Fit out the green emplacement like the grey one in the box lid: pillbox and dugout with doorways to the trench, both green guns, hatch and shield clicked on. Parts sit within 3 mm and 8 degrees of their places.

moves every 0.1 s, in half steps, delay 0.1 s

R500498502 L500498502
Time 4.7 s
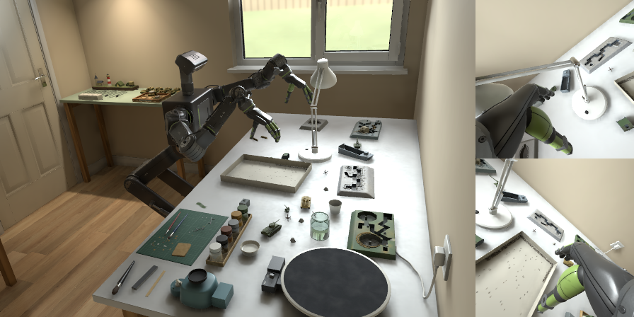C524 R522651640500600500595500470096t515488623i521606624m504606625r487607622l472604602e446650617 L569637719500600499405500531096t515512623i521394624m504394625r487393622l472396602e527624794

Rm500498500
Ri498500500m500481499r500489501l500498501
R497496504i496500500m500456485r500458494l502476507 L497498504
Ri495500500m502446462r502437467l506446496
Rm502460457r503451448l507440468
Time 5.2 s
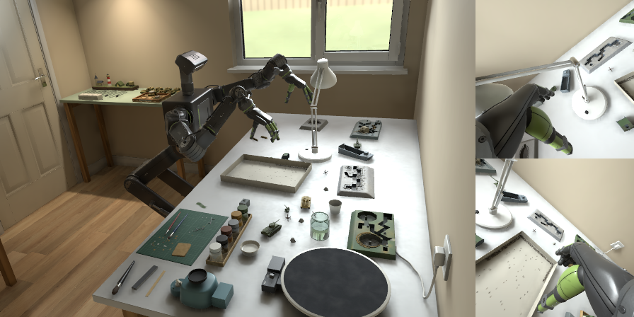C524 R522651640500600500595500470085t515488623i518605624m504571616r487575619l473588608e446650617 L569637719500600499405500531096t515512623i521394624m504394625r487393622l472396602e527624793

Ri498500500m502484470l505463455
Rl501490466
Rm500499494l500500486
R500498502t500501500i500499500m500500496r500501495l500501494
R500512502t500512501i500489501m500500497 L495500515
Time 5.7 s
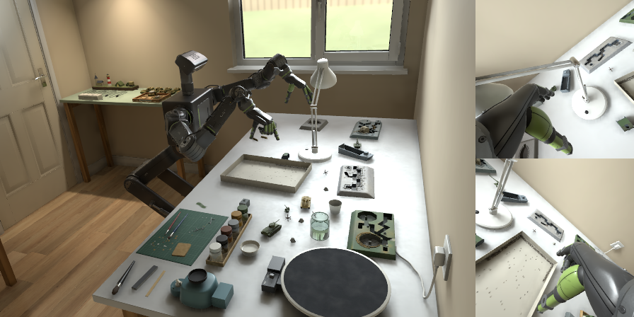C524 R522651640500600500595500470072t515488623i515605624m506544577r490540570l478538562e446650617 L569637719500600499405500531096t515512623i521394624m504394625r487393622l472396602e527624794

R498532502t500515501i500487501 L489506536
R499552514500498500500t500513499i500485495r500500499 L480514561
R503564535500496500500t500511493i500486487 L473520582
R508554561500492500500t501513484i501487484 L471524594
R512532584500486500500t501510485i501490489 L470526598
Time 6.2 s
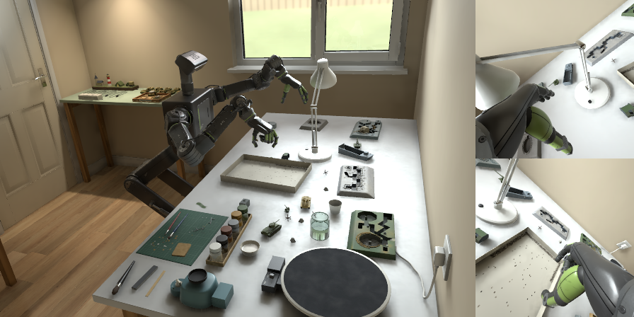C524 R522664645500600500596500472040t516508620i516581616m506544575r490540566l479539560e443655617 L564641734500600499405501530096t515512623i521394624m504394625r487393622l472396602e527629806

R515514599500484500500t501510489i501490495 L470526600
R517506601500484500500t501510496i501491499 L470526600e466520597
R517502601500484500500t500506499 L468526600e459520596
R514502603500484500500 L468524598
R515502601500484500500 L468524598
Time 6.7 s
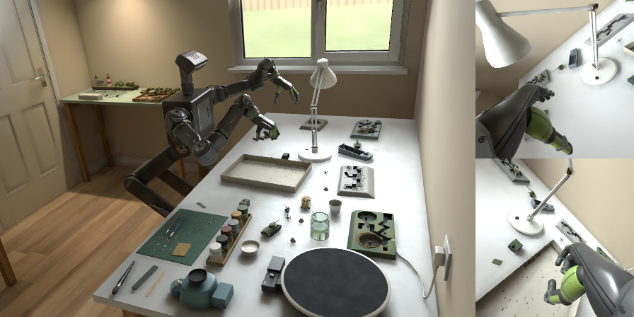C524 R527667668500600500599500485019t517523607i517568608m506544574r490540566l479539560e457658624 L557648759500600499405501530096t515512623i521394624m504394625r487393622l472396602e520636833

R517506599500484500500 L468524598
R514518593500486500500 L468524598
R511534580500488500500 L471524596
R507554556500490500500t500499499i500497498e518524524 L469524596
R504568533t500507497i501490495m500500497r500500498l500501498 L467524595502500500500
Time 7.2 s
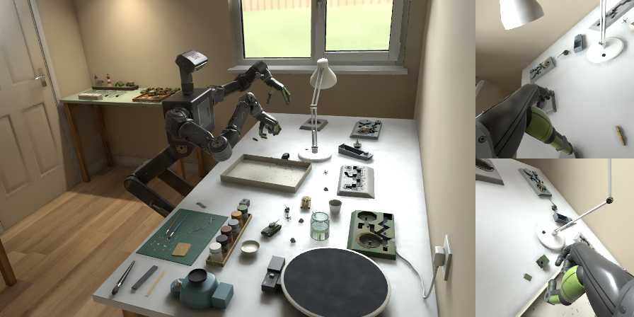C524 R531672694499600500600501499018t517523607i517568608m506544574r490540566l479539560e473661637 L549656786500600499405501530096t515512623i521394624m504394625r487393622l472396602e500642857

R499574514502498498500t500501500i500501500m501500500r500499500l501500500 L468524591
R498576502t500502500i500500501m500500501r499500500 L473522586
R496568497t501499501i499506502r500500501l500500501 L475518573
R498550498500500500500 L482512551
R498528498 L490506529
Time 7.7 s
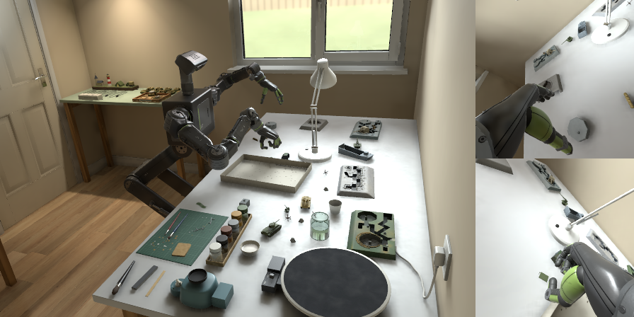C524 R532693699500600500600500501014t517526606i517567607m506544574r490540566l479539560e469671637 L541663812500600500405500530096t515512623i521394624m504394625r487393622l472396602e471641872

R498510498
L500498500
hold
hold
hold
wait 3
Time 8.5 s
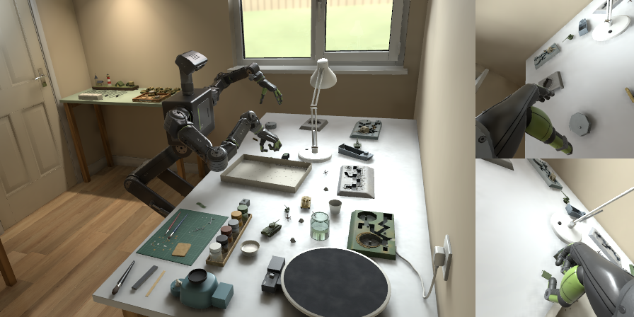C524 R532696699500600500600500501015t517526606i517568607m506544574r490540566l478539560e468673637 L541664814500600500405500530096t515512623i521394624m504394625r487393622l472396602e467641873

L498496498
R498496498
L498496498
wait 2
R500502498
R501520496
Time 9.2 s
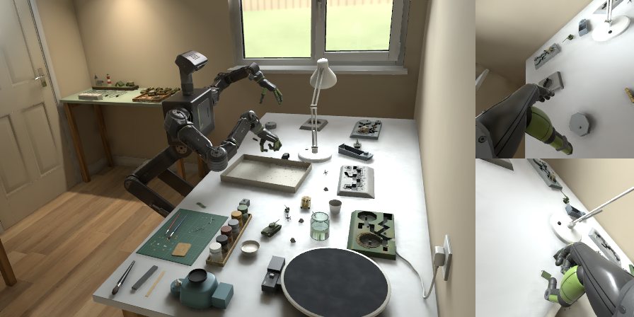C524 R532695699500600500600500501015t517526606i517568607m506544574r490540566l478539560e468673637 L541663814500600500405500530096t515512623i521394624m504394625r487393622l472396602e467641873

R501538496
R499538496 L498498498
R498530498
R500520500
R500516500
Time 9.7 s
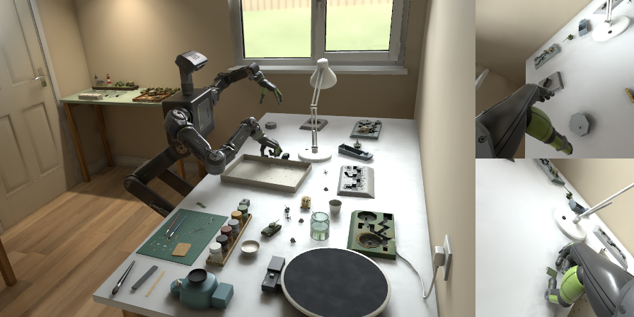C524 R532704698500600500600500501015t517526606i517568607m506544574r490540566l478539560e466677637 L541663814500600500405500530096t515512623i521394624m504394625r487393622l472396602e467641873

R498508500
Ri500500501
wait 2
Ri500500502
Rt499500501 Li501500500r500508501l500501501
Li502500500m501500500r500538496l502520507
Li502500500m502500500r502562471l505552498
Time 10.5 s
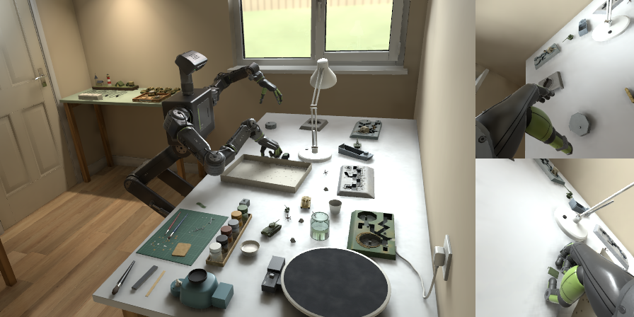C524 R532705698500600500600500501015t517526606i517568607m506544574r490540566l478539560e465678637 L540663814500600500405500530096t515512623i521394624m504394625r488395622l472396602e467641873

Ri499500502 Lr502552451l507562471
Lr503524452l505539452
Rt501500500 Ll502512463
Ll500499484
Ri499501501 Ll501500497
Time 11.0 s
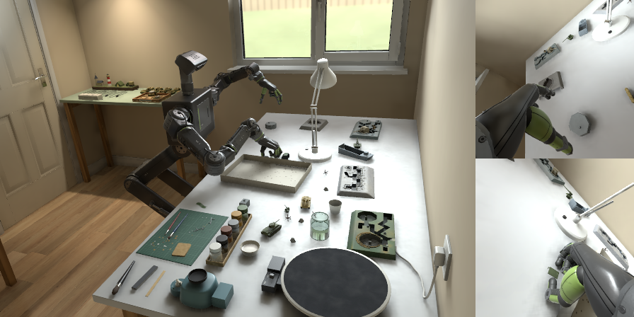C524 R532705698501600500600499501015t517526607i517568608m506544574r490540566l478539560e465678637 L540663814500600500405500530096t515512623i523394624m506394625r490460567l479462563e467641873

Rt500505499i500495500 Lt500495501i500508501m500505500r500500499l500499498
Rt500505500i501495500
Ri501495500 Lt500495501i501507500m500505500
Rt500502500i500495500 Lt500495500m500505500
Ri500496501 Lt500498500m500501500
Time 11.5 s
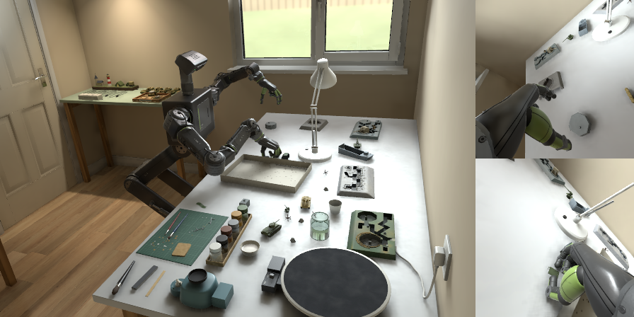C524 R532705698500600500600500501008t517530606i518563607m506544574r490540566l478539560e465678637 L540663814500600500405500530090t515507624i524404625m506399625r490460566l478461560e467641873

R498504498t500502500i500496501 Lt500493501i500502501m500503500r500500499l501500499
Rt500503500i500496501 Lt500499500i500499500r499500500
Rt500504500i500495500 Li500499500r500500501
Rt500500499i500499500 Lr500500501
Rt500502498i500498498m500500499r500500499l500500499
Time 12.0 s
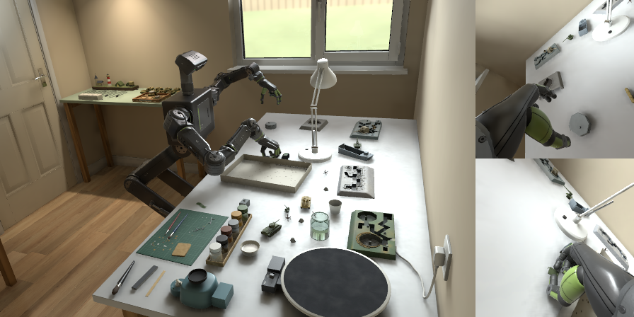C524 R532705698501600500600499501004t517533607i518559608m506544574r490540566l478539560e465678637 L540663814500600500405500530084t515502624i524404625m506403625r490460566l479461559e467641873

Rt501503498i501496498m500500497r500500497l501500497
Ri501497499
R498500500i501496499m500500497r500500497l501501497 L496506497500504500500
R498492500m500500497r500500497 L493522495500510500500
R498482500m500500497r500500497l500500498 L485526493500524500500
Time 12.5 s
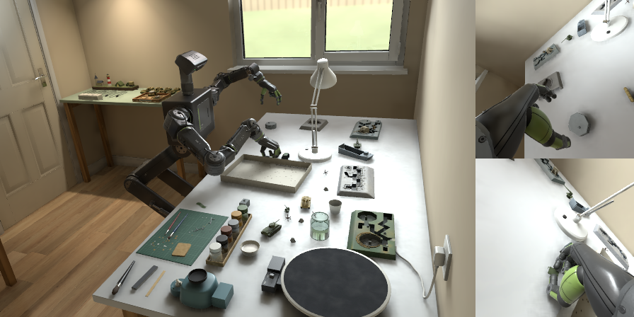C524 R532705698500600500600500501004t518533606i519559608m506544571r490540562l479540556e465678637 L540665814500600500405500532085t515503624i524404625m506403625r490460566l479461559e466641873

R498476500m500500497r500500497l500500498 L476518487500542500500
R498468498 L469506482500554500500e483508505
R500458498m500500497r500501498l500501498 L465500481500558500500
R500440498500502500500e518468500 L465498481500560500500
R498420498e524456501 L465498481500560500500
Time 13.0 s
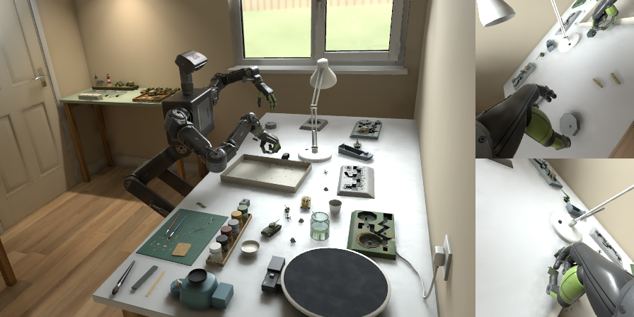C524 R532696698500600500600500501004t518533607i519559608m506544566r490541559l479541553e467674637 L533668810500600500429500570085t515503624i524404625m506403625r490460566l479461559e461641874

R493408484500504500500m500501499r499501499e518450493 L465498481500560500500
R483412460500510500500 L465498481500560500500
R474430436500518500500 L465498481500560502500
R465456418500524500500 L465498481500560502500
R459476406500528502500e445482450 L467498481500558500500
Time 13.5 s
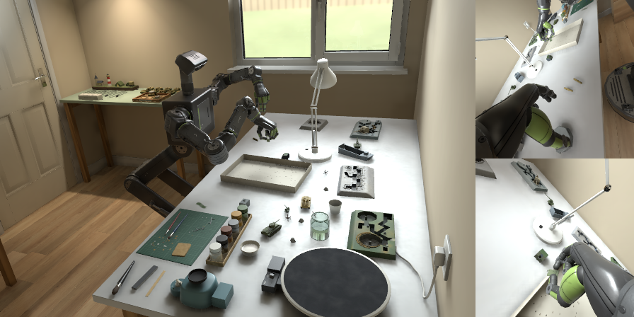C524 R528675688501600500600499491004t518533607i519559608m506545565r490542558l478541553e469663633 L523668805500600499478501598085t515503624i524404625m506403625r490460566l479461559e464642874

R458484402500528502500e428468441 L469498482500554500500
R458484402500528500500e423468446 L474498485500546500500
R458484402500528500500e425480457 L482498490502534500500
R460486404500528500500e427486465 L489498494502520500500
R460486402500530502500 L495498497
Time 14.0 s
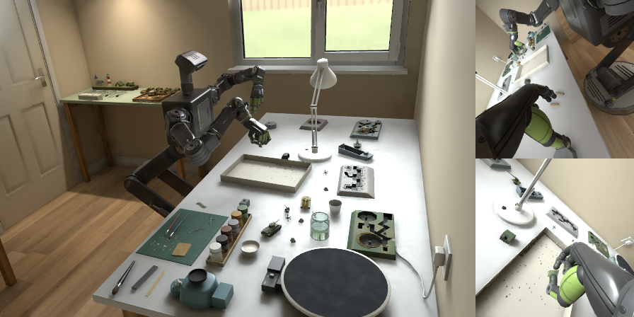C524 R517671664500600500594500467004t518533607i519559608m506545565r490542558l478541553e450656619 L517668802500600500519500598085t515503624i524404625m506403625r490460566l479461559e472642872

R458486402500530502500
R458486404498528500500
R459486406498526500500
R463486411500526502500
R468490424500522502500
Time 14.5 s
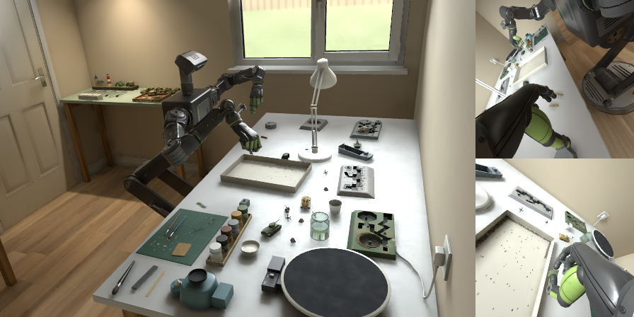C524 R505667635500600500580500441004t518533607i519559608m506545565r490542558l478541553e429652613 L516668801500600500522500598085t515503624i524404625m506403625r490460566l479461559e472643872

R476492444500516500500
R486494469498510500500
R496496489
hold
R502500500
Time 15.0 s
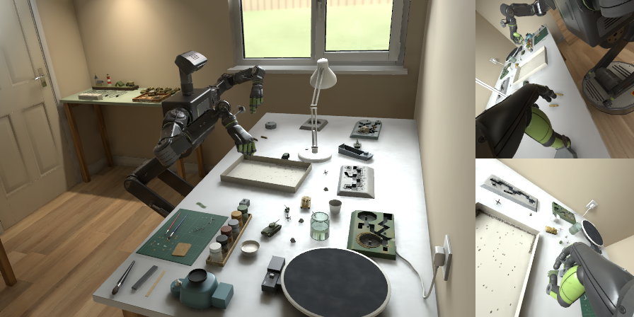C524 R501665625500600500574500432004t518533607i519559608m506545565r490542558l478541553e420650612 L516668801500600500522500598085t515503624i524404625m506403625r490460566l479461559e472643872

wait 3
L502500500
R502500502
hold
R500500500
hold
hold
B498506496
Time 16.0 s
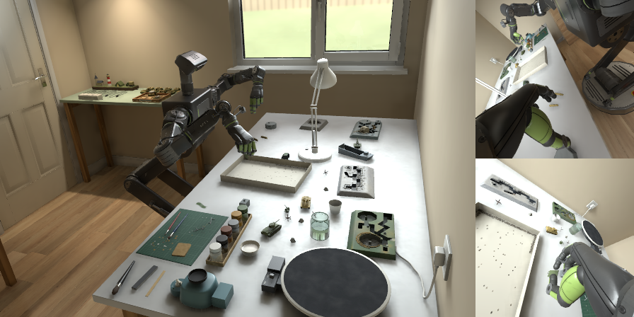C524 R501666625500600499574500432004t518533607i519559608m506545565r490542558l478541553e421650612 L516668802500600500522500598085t515503624i524404625m506403625r490460566l479461559e473643872

B496516490
R501496504500500500500 B493528483
B491538478
B489547472
B488554468
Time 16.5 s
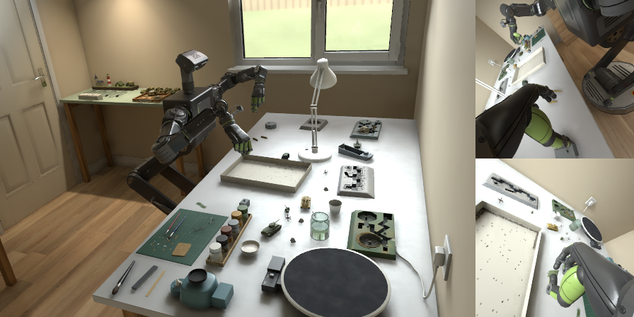C524 R496666633500600500570500429004t518533607i519559608m506545565r490542558l478541553e416651623 L520668808500600500526499596085t515503624i524404625m506403625r490460566l479461559e479643881

B487559465
B486562463
B486563463
B487561464
B488557466
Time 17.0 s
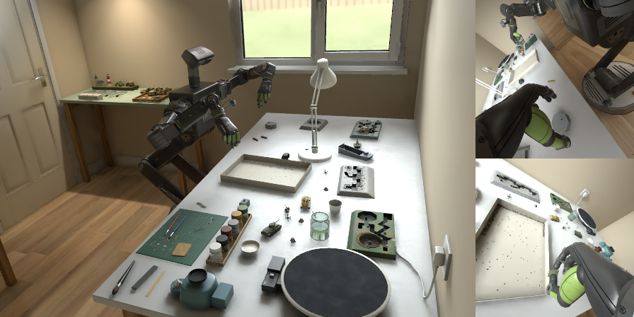C524 R484665658500600500560500420004t518533607i519559608m506545565r490542558l478541553e403650659 L531668828500600500539500592085t515503624i524404625m506403625r490460566l479461559e501643905

B488551469
R499502496 B490543474
B492534479
B494524485
B497512492
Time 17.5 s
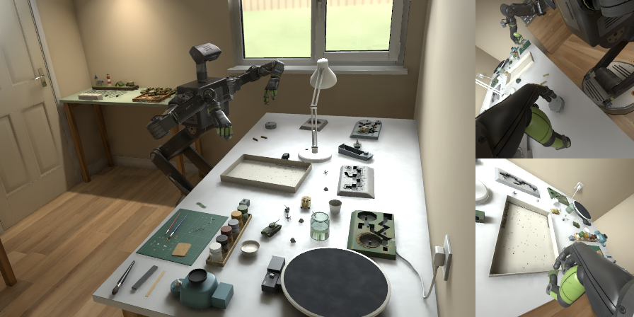C524 R477665679500600499551500414004t518533607i519559608m506545565r490542558l478541553e396650689 L543668843500600500549500587085t515503624i524404625m506403625r490460566l479461559e521643922

hold
hold
hold
hold
hold
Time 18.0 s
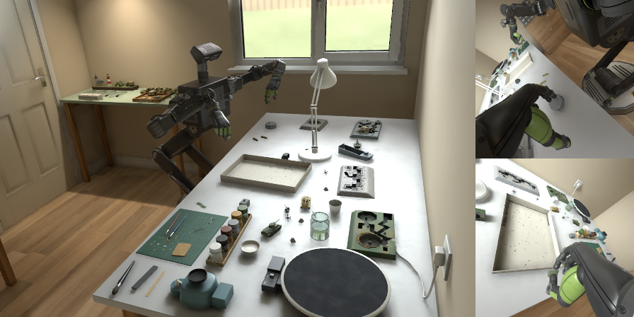C524 R476666680500600500550500413004t518533607i519559608m506545565r490542558l478541553e395650692 L544668843501600500550500586085t515503624i524404625m506403625r490460566l479461559e524643924

hold
hold
hold
L496500477500514500500
L493504454500528500500
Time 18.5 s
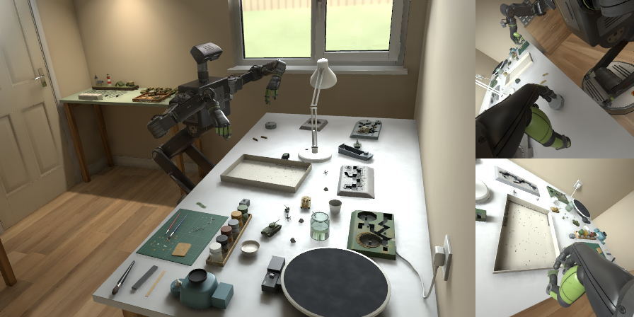C524 R476665681500600500550500413004t518533607i519559608m506545565r490542558l478541553e396650692 L544668844500600500551500586085t515503624i524404625m506403625r490460566l479461559e523643924

L492506429500544500500
L489510412500554500500
L488518404500560500500
L487530410500558500500
L490550439500540500500
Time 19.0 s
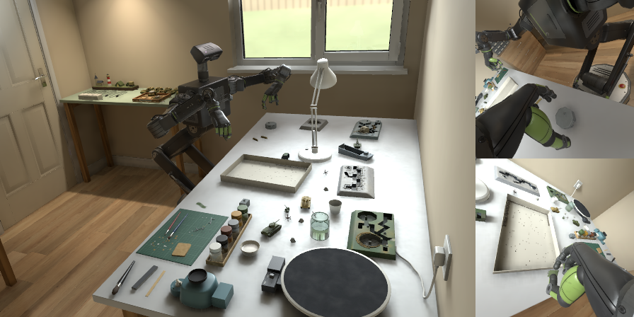C524 R476666681500600500550500413004t518533607i519559608m506545565r490542558l478541553e396650692 L541672822500600500585500553085t515503624i524404625m506403625r490460566l479461559e544645904

L494566468500520500500e516520469
L498562491500508500500e504512491
L498544500
L500522502
hold
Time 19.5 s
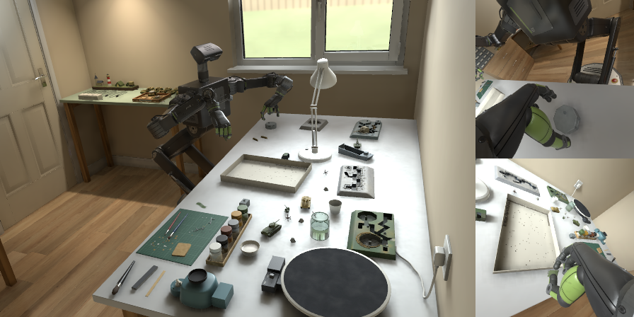C524 R476666681500600500550500413004t518533607i519559608m506545565r490542558l478541553e396651692 L540686815500600501592500540085t515503624i524404625m506403625r490460566l479461559e550650893

hold
hold
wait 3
L498512500
Rt499503499r500501499 L496526497
L496534497498502500500
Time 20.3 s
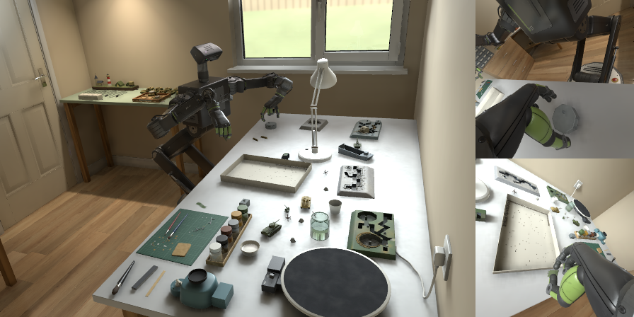C524 R476666681500600500550500413004t518533607i519559608m506545565r490542558l478541553e396651692 L540689815500600500592500540085t515503624i524404625m506403625r490460566l479461559e550650893

L498534500
L498528500
L500520502
L500510500
hold
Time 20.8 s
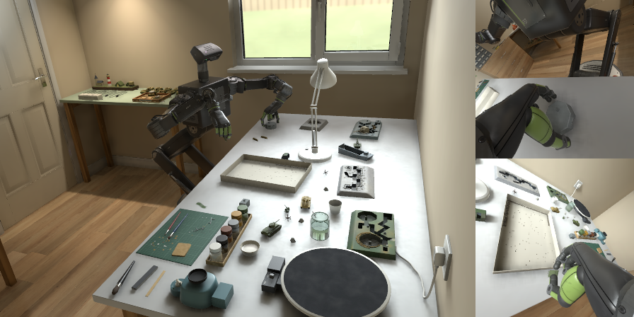C524 R476666681500600500550500413004t517533607i519558608m506545565r490542557l478541553e396651692 L540697815500600500592500539085t515503624i524404625m506403625r490460566l479461559e550653894

hold
hold
R513506519500494500500
R527514540500488500500
R541522559500482500500
R551528569500478500500
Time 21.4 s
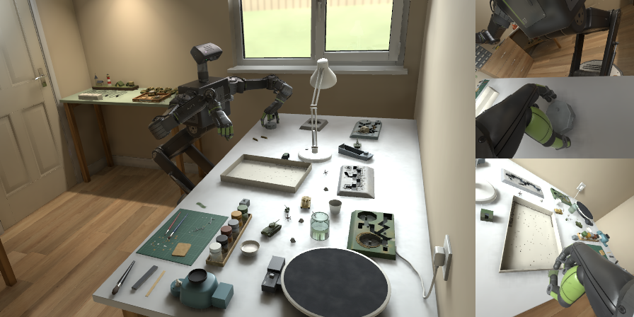C524 R479667685500600500554500416004t517533607i519558608m506545565r490542557l478541553e398652692 L540697814500600500592500539085t515503624i524404625m506403625r490460566l479461559e550653894

R556530576500476500500
R557530581500476500500
R557530581500476498500e562520498
R557530581500474498500
R555530580500474500500
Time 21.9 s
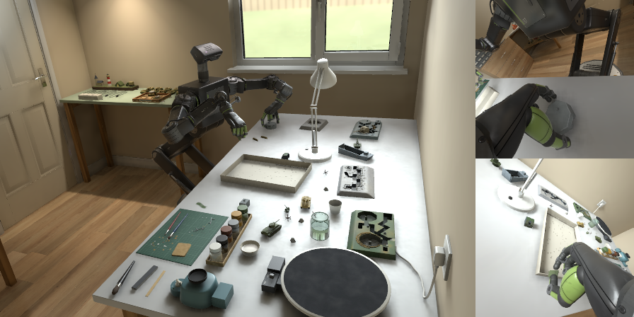C524 R495676705500600500571500430004t517533607i519558608m506545565r490542557l478541553e414658690 L540697814500600500592500539085t515503624i524404625m506403625r490460566l479461559e550653894

R556532578502476500500
R553532574502478498500
R546534564500478498500
R528540542500484500500 L498498502
R512546521500492500500
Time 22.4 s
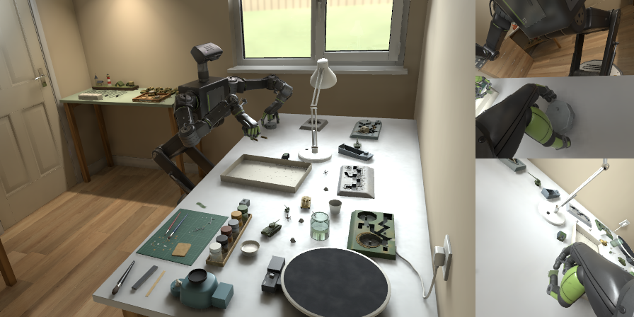C524 R510685726500600500585500448004t517533607i519558608m506545565r490542557l478541553e433665694 L540697815500600500592500539085t515503624i524404625m506403625r490460566l479461559e550653894

R501550506
R496550497
R492542490
R490534488t501503498
R491520486
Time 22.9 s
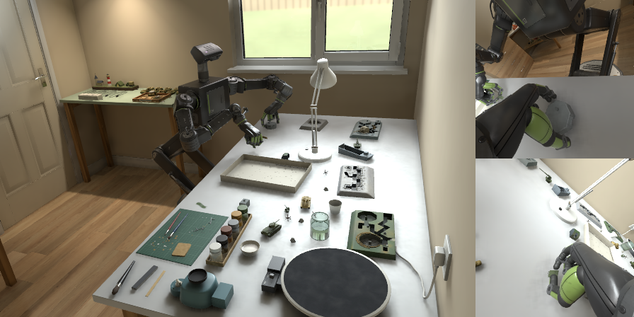C524 R512698728499600500587500451004t517533607i519558608m506545565r490542557l478541553e431672695 L540697815500600499592500539085t515503624i524404625m506403625r490460566l479461559e550653894

R489510484
R489508486
R491508486
R492508488t500504498i500495498
R492508490e482494496
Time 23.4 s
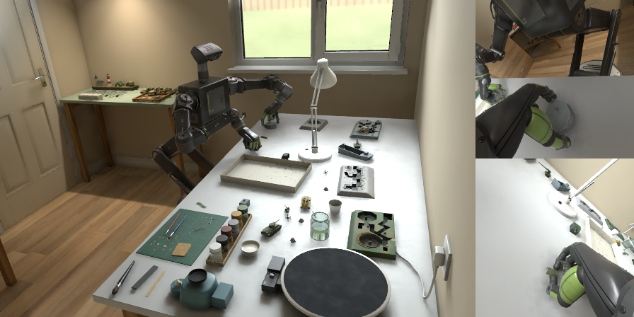C524 R509703724500600500587500451004t518533607i519558608m506545565r490542557l478541553e425673695 L540697815500600500592500539085t515503624i524404625m506403625r490460566l479461559e550653894

R495504495
hold
hold
hold
hold
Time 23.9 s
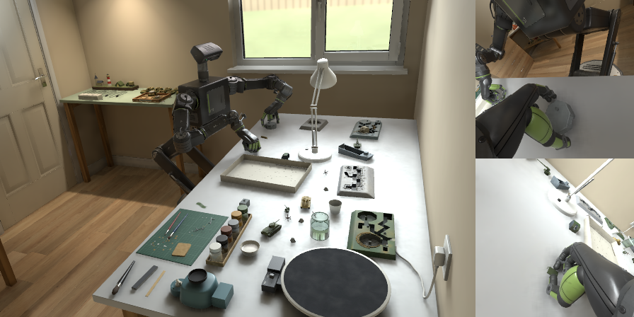C524 R508704722500600500587500450004t518533607i518558608m506545565r490542557l478541553e423672694 L540697815500600500592500540085t515503624i524404625m506403625r490460566l479461559e550653894

hold
R498498500
R496496499
hold
hold
